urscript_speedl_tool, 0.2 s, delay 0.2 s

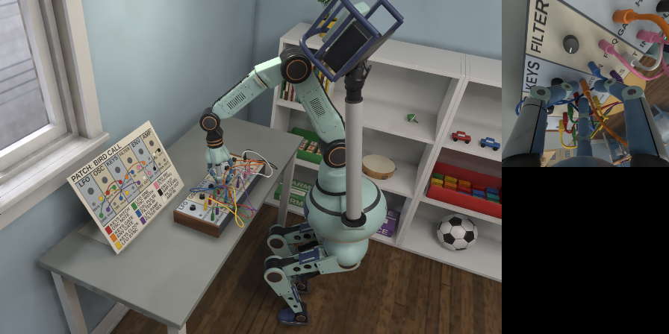R -43 955 1241, 20 97 -15, 85 -25 -46, 26, tips 0 -20 147, 20 12 145, -19 7 146. Base. Camera 1787, 4 58 81, 100 -7 0

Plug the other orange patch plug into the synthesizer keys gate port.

speedl(in_tool([-0.004, 0.002, 0.008, 0.23, 0.07, -0.07]), a=5)
rq_move(205)
set_thumb([0.000, 0.000, 0.000])
set_index([-0.009, -0.006, 0.002])
set_middle([0.005, 0.013, 0.004])
set_base([0.000, 0.000, 0.00])
